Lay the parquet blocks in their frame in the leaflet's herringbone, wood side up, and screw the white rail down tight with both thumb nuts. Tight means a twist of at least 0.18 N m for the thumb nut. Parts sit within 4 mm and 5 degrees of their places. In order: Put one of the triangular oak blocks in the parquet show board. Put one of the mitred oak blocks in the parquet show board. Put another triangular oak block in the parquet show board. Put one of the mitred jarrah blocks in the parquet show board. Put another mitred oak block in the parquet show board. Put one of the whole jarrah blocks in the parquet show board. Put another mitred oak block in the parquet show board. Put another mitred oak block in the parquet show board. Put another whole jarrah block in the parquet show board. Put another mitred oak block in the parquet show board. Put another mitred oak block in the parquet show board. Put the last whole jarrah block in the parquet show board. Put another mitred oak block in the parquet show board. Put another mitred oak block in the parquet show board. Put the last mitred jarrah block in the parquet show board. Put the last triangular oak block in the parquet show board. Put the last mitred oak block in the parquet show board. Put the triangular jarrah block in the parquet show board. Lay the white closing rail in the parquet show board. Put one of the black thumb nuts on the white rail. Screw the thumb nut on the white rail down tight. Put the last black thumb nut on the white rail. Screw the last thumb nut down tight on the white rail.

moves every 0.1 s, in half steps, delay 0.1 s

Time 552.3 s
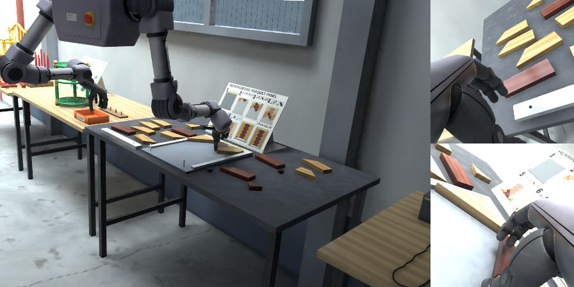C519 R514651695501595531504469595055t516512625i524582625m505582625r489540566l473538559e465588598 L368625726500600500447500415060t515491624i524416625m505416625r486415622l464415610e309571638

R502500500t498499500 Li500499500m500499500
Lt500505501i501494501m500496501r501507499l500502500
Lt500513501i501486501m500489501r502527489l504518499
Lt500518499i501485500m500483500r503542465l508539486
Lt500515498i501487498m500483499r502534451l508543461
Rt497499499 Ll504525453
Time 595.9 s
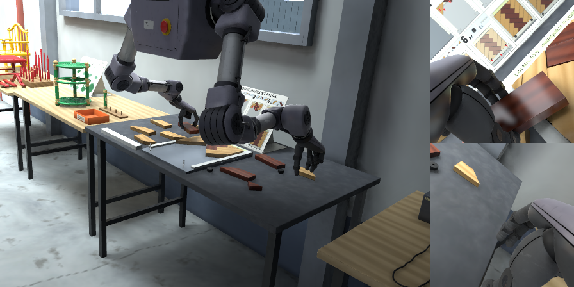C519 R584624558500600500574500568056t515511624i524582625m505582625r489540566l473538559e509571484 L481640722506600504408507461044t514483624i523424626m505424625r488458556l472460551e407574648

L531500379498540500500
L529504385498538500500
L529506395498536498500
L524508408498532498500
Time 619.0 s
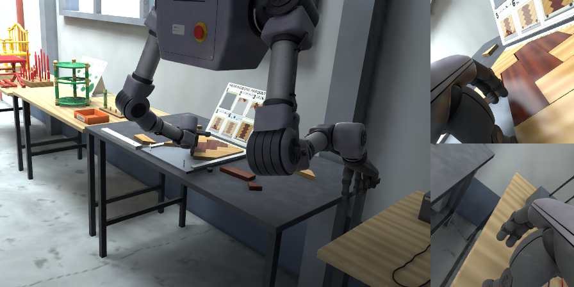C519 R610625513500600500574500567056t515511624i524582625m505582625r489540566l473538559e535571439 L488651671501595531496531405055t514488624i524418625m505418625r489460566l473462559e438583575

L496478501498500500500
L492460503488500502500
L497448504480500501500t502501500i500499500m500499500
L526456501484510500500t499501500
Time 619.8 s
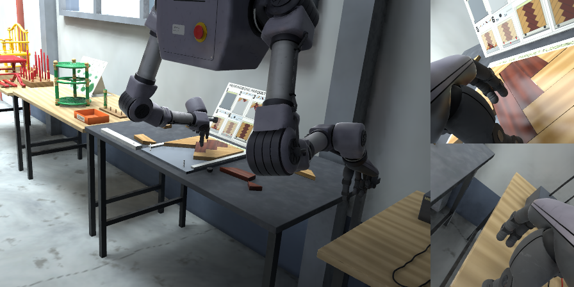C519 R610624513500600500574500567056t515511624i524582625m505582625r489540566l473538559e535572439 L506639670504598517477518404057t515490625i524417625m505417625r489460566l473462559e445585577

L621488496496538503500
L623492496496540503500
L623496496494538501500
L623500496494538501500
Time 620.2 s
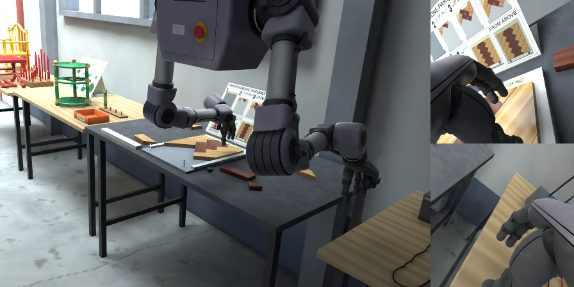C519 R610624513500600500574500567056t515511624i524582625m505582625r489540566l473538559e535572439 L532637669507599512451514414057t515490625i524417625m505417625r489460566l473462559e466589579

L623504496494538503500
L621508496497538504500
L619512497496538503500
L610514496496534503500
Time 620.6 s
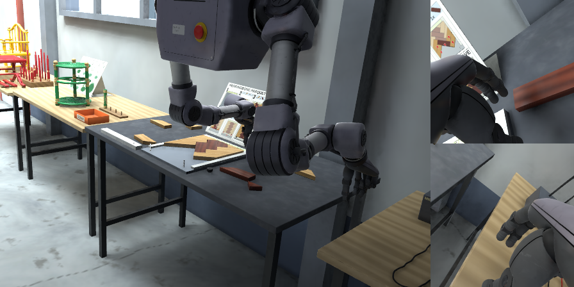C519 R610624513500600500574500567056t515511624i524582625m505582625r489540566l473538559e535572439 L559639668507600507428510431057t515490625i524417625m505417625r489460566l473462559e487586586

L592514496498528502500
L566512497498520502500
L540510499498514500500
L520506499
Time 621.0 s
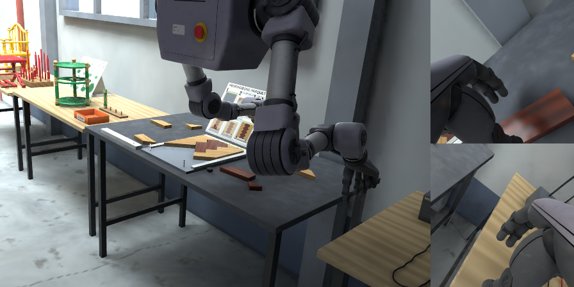C519 R610624513500600500574500567056t515511624i524582625m505582625r489540566l473538559e535572439 L574641667506600504417507444057t515490625i524417625m505417625r489460566l473462559e500581592

hold
hold
hold
hold
hold
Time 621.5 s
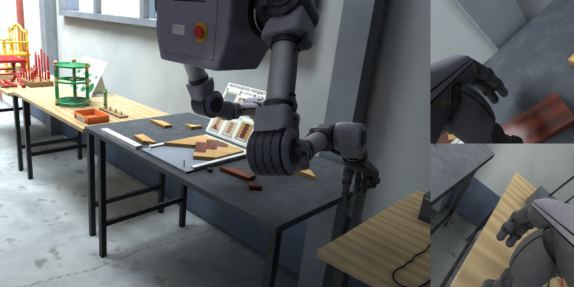C519 R610624513500600500574500567056t515511624i524582625m505582625r489540566l473538559e535571439 L575642667506600504417507445057t515490625i524417625m505417625r489460566l473462559e500581592

L498500500
L496500503
hold
hold
hold
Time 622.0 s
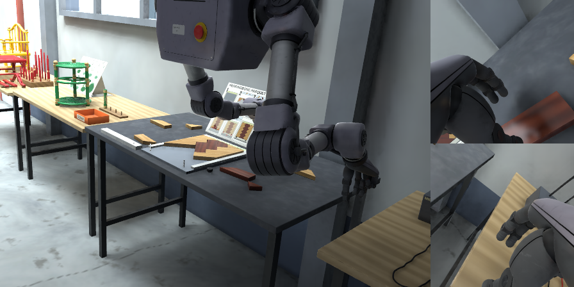C519 R610624513500600500574500567056t515511624i524582625m505582625r489540566l473538559e535571439 L575642667506600504417507445057t515490625i524417625m505417625r489460566l473462559e500581592

L502524498
L499546496500502502500
L499550496
L500540498
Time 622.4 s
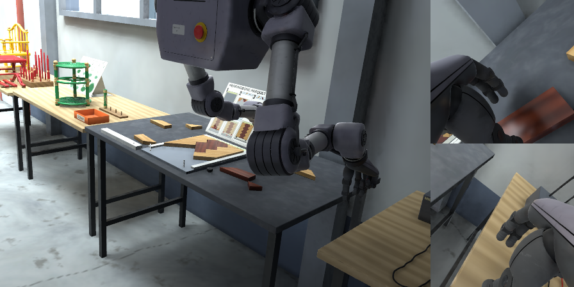C519 R610624513500600500574500567056t515511624i524582625m505582625r489540566l473538559e535571439 L575648667505600504417507445057t515490625i524417625m505417625r489460566l473462559e501580593

L500532498
L500528500t500499500i500502500m500502500
L500520500i500501500m500501500
L500512500t500493499i500503500m500503499r500500499l500500499
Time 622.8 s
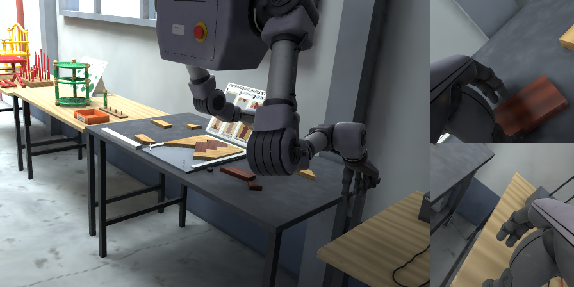C519 R610624513500600500574500567056t515511624i524582625m505582625r489540566l473538559e535571439 L575655666506600504417507445056t515489625i524418625m505418625r489460566l473462559e503579595

Lt500498500m500503500r500501500l500500501
L500502500t500496500i500505500m500505500l500500501
Lt500496500i500505500m500504500r500500501
Li500505500m500501500
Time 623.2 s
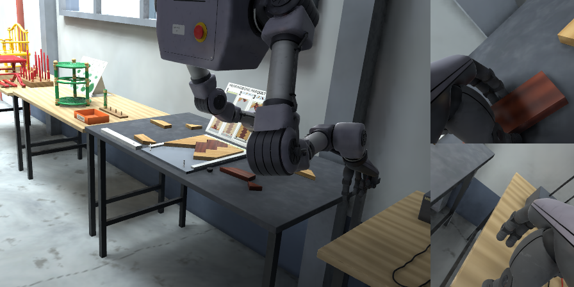C519 R610624513500600500574500567056t515511624i524582625m505582625r489540566l473538559e535571439 L575656666506600504417507445047t515485625i523423625m505423625r489460566l473462560e503579595

Li500501500m500502500
Lt500490499i500504499m500505499r500500498l500500498
Lt501483497i499508499m500509498r500500497
L500498500t501482497i499509499r500500497l500500497
L500490500t501481496i499511498m500510497r500500497
L500478500r500500497l500500498
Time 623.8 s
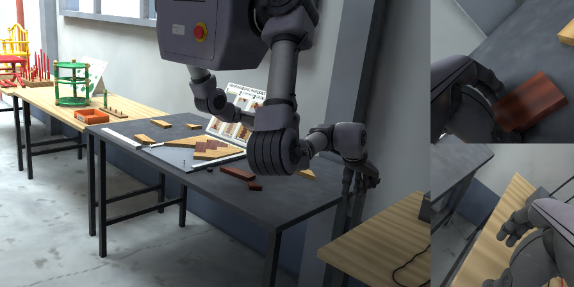C519 R610624513500600500574500567056t515511624i524582625m505582625r489540566l473538559e535571439 L575656666505600504417507445045t515483624i523423625m505423625r489460563l473462557e503579595

L502462500r500500497l500500498
L496450501m500510498r500500497l500500498
L468456504500504500500
L432472505500512500500i499509499r500499497l500499498
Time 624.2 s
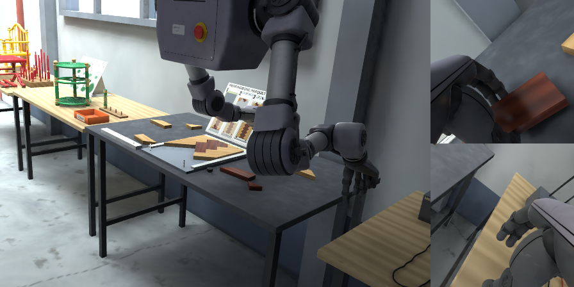C519 R610624513500600500574500567056t515511624i524582625m505582625r489540566l473538559e535571439 L574647666506600504416507446044t515483624i523424625m505424625r489460559l473462555e498582592

L396478508500520500500
L372476509498524500500
L364476510498526500500t502481497r500499499l500499498
L364480508498526500500
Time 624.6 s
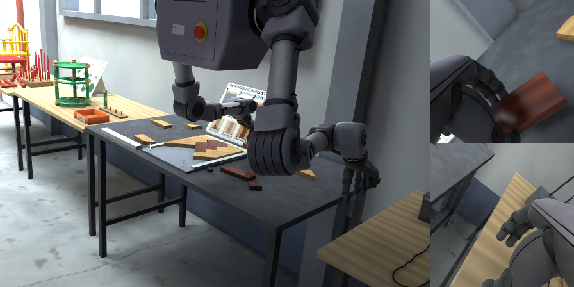C519 R610624513500600500574500568056t515511624i524582625m505582625r489540566l473538559e535571439 L551642668506600503409507458044t515483624i523424625m505424625r488459557l473461553e474586594

L362486508498526500500
L364490508498526500500
L362492510498526500500
L358496511498526500500
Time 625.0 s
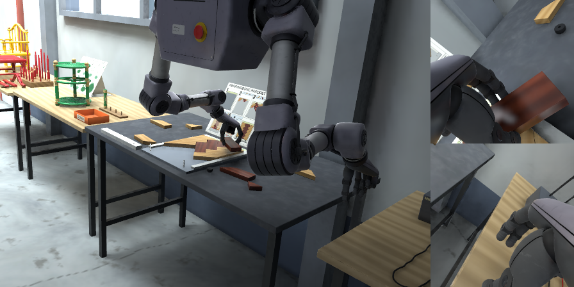C519 R610624513500600500574500568056t515511624i524582625m505582625r489540566l473538559e535571439 L522639669506600502403506476044t515483624i523424625m505424625r488458556l472461551e441578603

L362502510498524498500
L364506510500524498500
L374508510500522500500
L390510510498520500500
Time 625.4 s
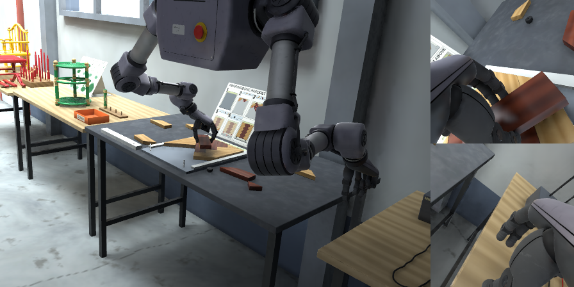C519 R610624513500600500574500568056t515511624i524582625m505582625r489540566l473538559e535571439 L493640671507600501400507495044t515483624i523424625m505424625r488458556l472461551e419559613

L420508508498514500500
L448504507500510500500
L474502501
Lt503480496r500499499l500499499
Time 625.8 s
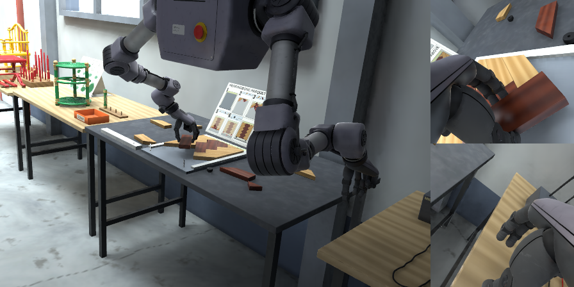C519 R610624513500600500574500567056t515511624i524582625m505582625r489540566l473538559e535571439 L478641672507600500400507504044t515483624i523424625m505424625r488458556l472461551e415552617

hold
L500500502
hold
L500504500
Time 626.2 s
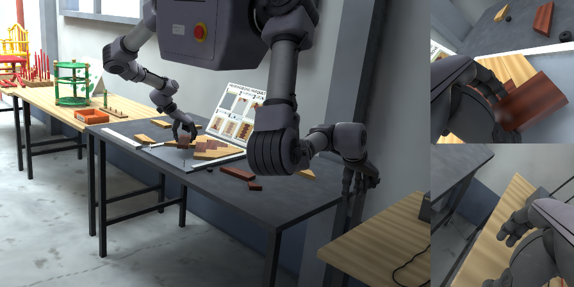C519 R610624513500600500574500567056t515511624i524582625m505582625r489540566l473538559e535571439 L478641672507600500400507504044t516483624i523424625m505424625r488457555l472460550e415552617

L498524500
L498546500498502500500
L500548500
L502536502t501485498i499507499m500507499
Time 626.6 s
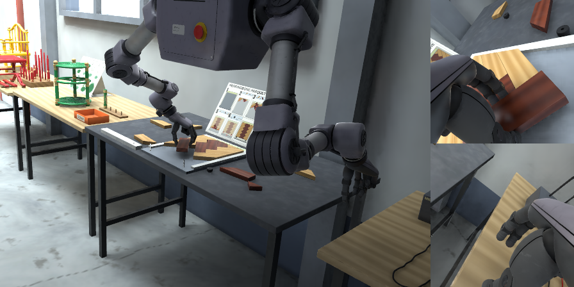C519 R610624513500600500574500567056t515511624i524582625m505582625r489540566l473538559e535572439 L478648672507600499400507505044t516483624i523424625m505424625r488457555l472460550e421559615

L499526504t500495500i500502500m500502500
L498518502t500501500i500499500m500499500
hold
L498502500500500498500i500499500
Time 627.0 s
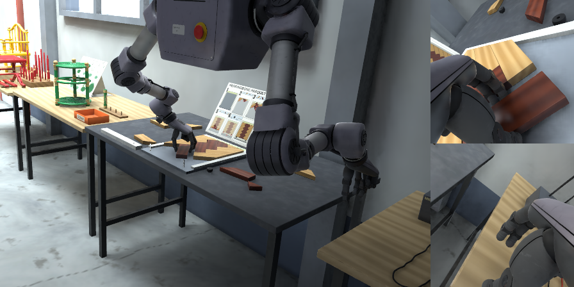C519 R610624513500600500574500567056t515511624i524582625m505582625r489540566l473538559e535571439 L478653673507600499400507505047t516485625i523423626m505423626r488457555l472460550e424562615

L496498499500500484500t500500499i500499500m500499500
L494492499498500472500t500503500i500497500m500497500
L492490501498500468500t500504500i500496500m500495500r500501503l500501503
L498492502498500472500r500503506l501502505
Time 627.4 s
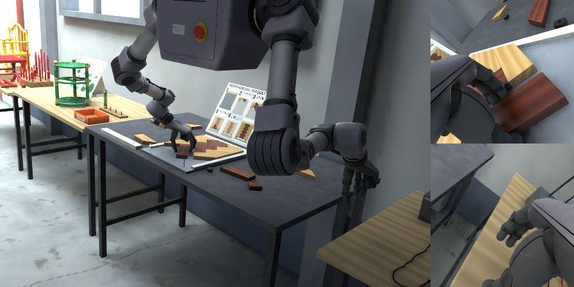C519 R610624513500600500574500567056t515511624i524582625m505582625r489540566l473538559e535571439 L477652672520598498402520505052t516487624i523420626m505421626r488457555l472460550e424561617

L512496502500500482500t499501500r500503507l501502506
L522498501r500501506l500501505
L527498503r500500504l500501504
L524500501t500499500r500500503
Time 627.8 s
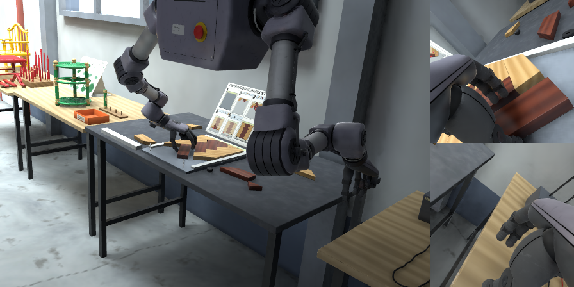C519 R610624513500600500574500567056t515511624i524582625m505582625r489540566l473538559e535571439 L480651673531595498405531505057t515490624i524418626m505418625r489460564l473462558e427562618

L518502500l500500501
L512500500
Lt500499500
Lt500498500
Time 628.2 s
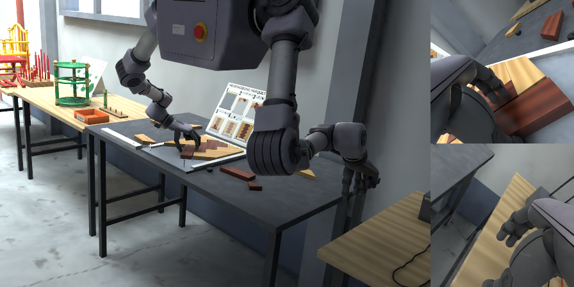C519 R610624513500600500574500567056t515511624i524582625m505582625r489540566l473538559e535571439 L484651673531595498405531505057t515489624i524418626m505418625r489460566l473462559e428563618

hold
hold
hold
L498492500
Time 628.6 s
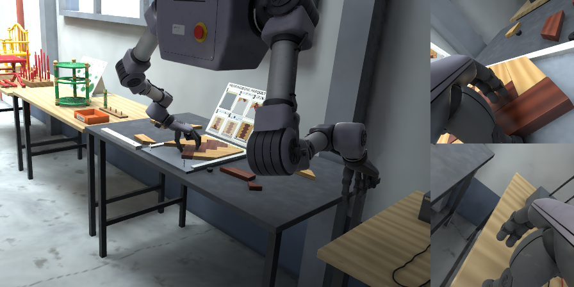C519 R610624513500600500574500567056t515511624i524582625m505582625r489540566l473538559e535571439 L484651673531595498405531505056t515489624i524418626m505418625r489460566l473462559e428563618

L496480501500500502500
L494460501500500512500
L495448505501496520500t500501500i500499500
L495458527500482518500
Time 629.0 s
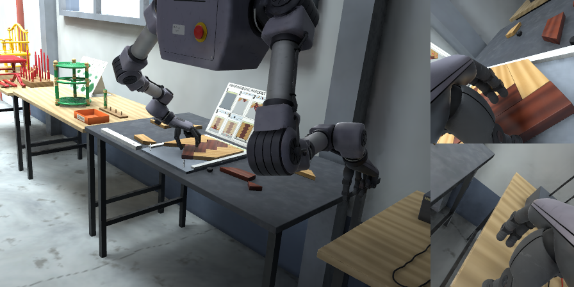C519 R610624513500600500574500567056t515511624i524582625m505582625r489540566l473538559e535571439 L483645673525597498403525505055t515488624i524418626m505418625r489460566l473462559e420556618

L495476553500464512500
L493490582500444512500t500501500
L491496598498432512500
L491502600497432510500
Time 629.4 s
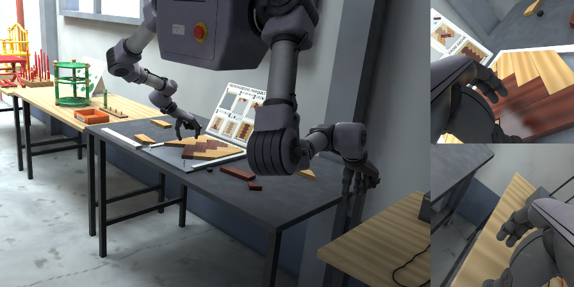C519 R610625513500600500574500567056t515511624i524582625m505582625r489540566l473538559e535571439 L481640687514599503404514474057t515489624i524417626m505418625r489460566l473462559e420556619

L493506586497442510500
L494508563499456508500
L498508543501470506500
L497508521501486504500
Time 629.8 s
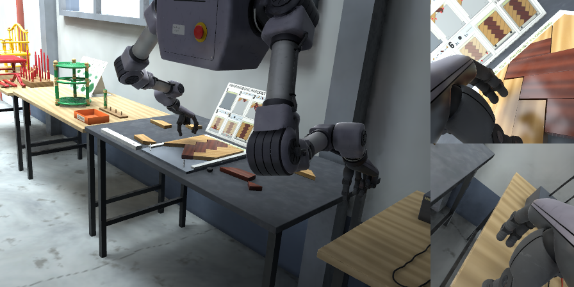C519 R610624513500600500574500567056t515511624i524582625m505582625r489540566l473538559e535572439 L479641703507600504420508440057t515489624i524417626m505418625r489460566l473462559e429562619

hold
hold
hold
B500501500
B502505500
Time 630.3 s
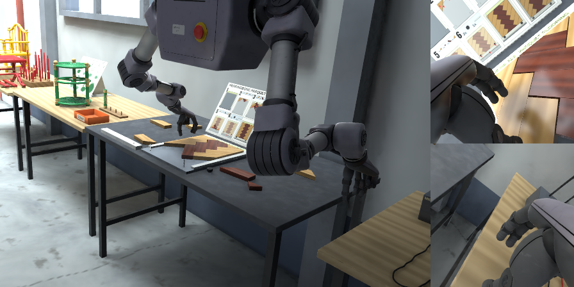C519 R610624513500600500574500567056t515511624i524582625m505582625r489540566l473538559e535571439 L479642705505600504423507437057t515489624i524417626m505418625r489460566l473462559e430563619

B505514500
B508524500
B511534500
B513541500
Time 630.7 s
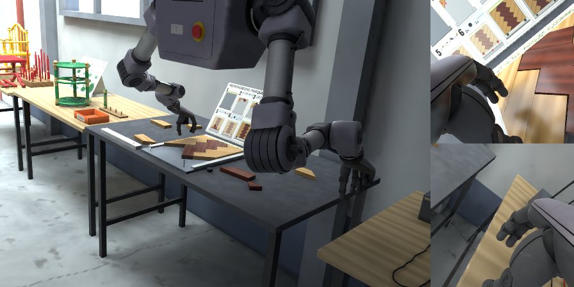C519 R607624520500600500574500567056t515511624i524582625m505582625r489540566l473538559e531571448 L476642711505600504423507437057t515489624i524417626m505418625r489460566l473462559e426563628

B516549500
B518555500
B520560500
B521563500
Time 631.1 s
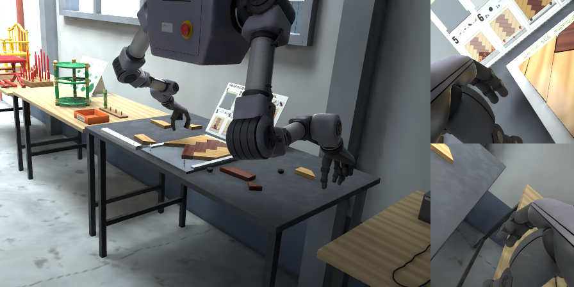C519 R598624540500600500574500567056t515511624i524582625m505582625r489540566l473538559e521571470 L466642732505600504423507437057t515489624i524417626m505418625r489460566l473462559e416563650

B522565500
B521564500
B521563500
B520561500
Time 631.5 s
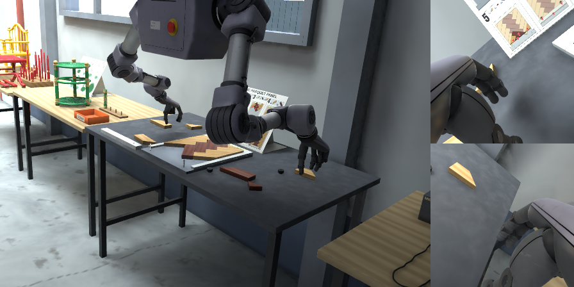C519 R586624567500600500574500567056t515511624i524582625m505582625r489540566l473538559e509571497 L454642759505600504423507437057t515489624i524417626m505418625r489460566l473462559e404563677

B519557500
B517551500
B514543500
B511535500
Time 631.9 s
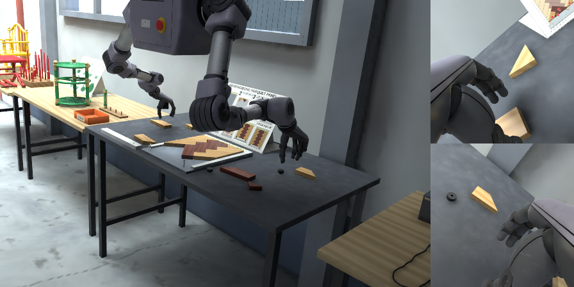C519 R575625591500600500574500567056t515511624i524582625m505582625r489540566l473538559e499572518 L444641782505600504423507437057t515489624i524417626m505418625r489460566l473462559e394563698

B509526500
B506516500
B503507500
hold
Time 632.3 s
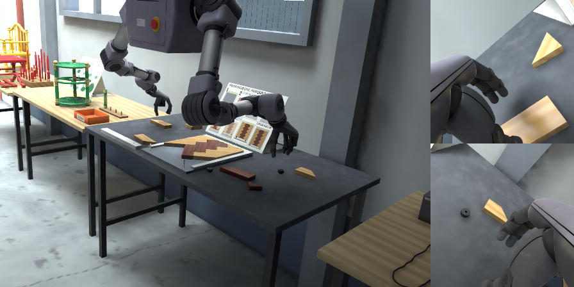C519 R571625600500600500574500567056t515511624i524582625m505582625r489540566l473538559e496572526 L440641792505600504423507437057t515489624i524417626m505418625r489460566l473462559e391563706

hold
hold
hold
hold
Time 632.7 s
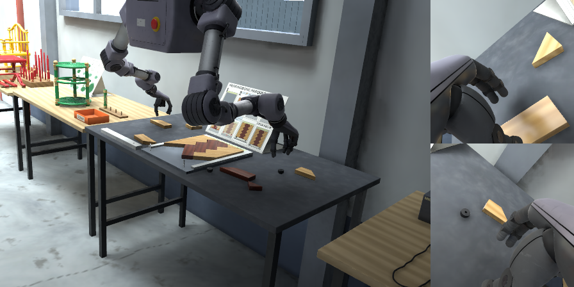C519 R571624600500600500574500567056t515511624i524582625m505582625r489540566l473538559e496571526 L440642791505600504423507437057t515489624i524417626m505418625r489460566l473462559e391563706

hold
L496520501
L494538503
L498546500
